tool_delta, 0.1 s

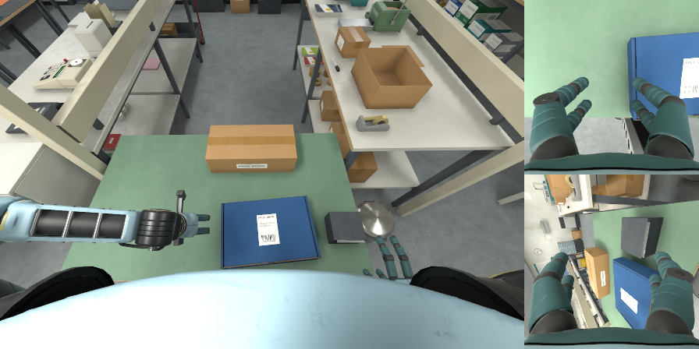R 322 569 62, 0 53 85, 0 85 -53, 112, tips 18 -66 131, 19 66 131, -19 66 131, -19 -66 131. L -216 603 166, -1 96 29, 100 0 1, 57, tips 19 35 131, 19 -38 131, -19 -38 131, -19 38 131. Base. Head 0 60. Camera 804, 0 87 50, 100 0 0

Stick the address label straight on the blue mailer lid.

R500500500t500500500i500500500m500500500r500500500 L502533506499496499485t500494500i500509500m500509500r500491500 E499500
